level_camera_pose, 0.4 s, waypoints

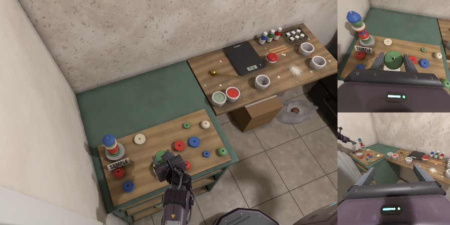R 815 906 455, -86 22 47, 47 -2 88, 110. L -25 988 324, -34 63 69, 90 0 44, 54. Base. Camera 2033, 0 88 47, 100 0 0
R704726364414522547547498588110 L494747331466563569590500544054 B500500500

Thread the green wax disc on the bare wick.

R704726364414522547547497588110 L494767331466563569590500544045
